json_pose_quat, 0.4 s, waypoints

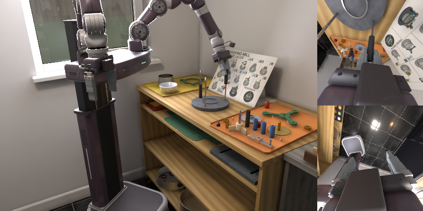R 274 -390 300, 0 0 -100, 0 -100 0, 94. L 488 403 192, 39 -22 -90, 50 87 0, 20. Base. Camera 863 -1041 572, -46 81 -36, 88 48 -5
{"right": {"position": [0.274, -0.390, 0.300], "rotation": [0.000, -1.000, 0.000, 0.001], "gripper": 0.094}, "left": {"position": [0.488, 0.403, 0.192], "rotation": [0.222, 0.253, 0.940, -0.057], "gripper": 0.020}, "base": [0.000, 0.000, 0.000]}

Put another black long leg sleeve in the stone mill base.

{"right": {"position": [0.274, -0.390, 0.299]}, "left": {"position": [0.488, 0.403, 0.126], "rotation": [0.235, 0.251, 0.937, -0.062], "gripper": 0.000}, "base": [0.000, 0.000, -0.001]}
